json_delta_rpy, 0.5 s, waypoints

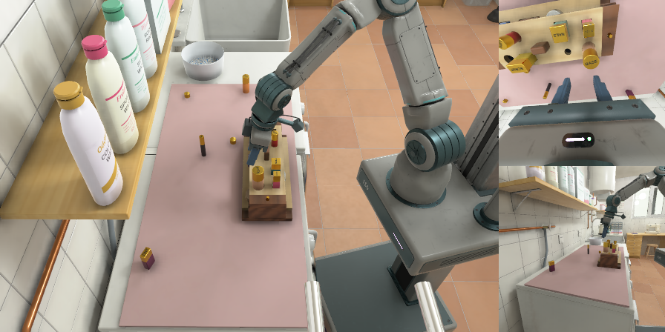R 498 -157 207, 23 -7 -97, 30 95 0, 44. Base. Camera 692 601 1038, -16 -65 -75, -97 25 -1

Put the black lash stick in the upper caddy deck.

{"arm": {"position": {"x": 88.0, "y": -169.5, "z": -44.5}, "rotation": {"roll": 3.5, "pitch": 10.2, "yaw": -1.1}}, "base": {"forward": 0.0, "left": -0.1, "turn_left": 0.0}}
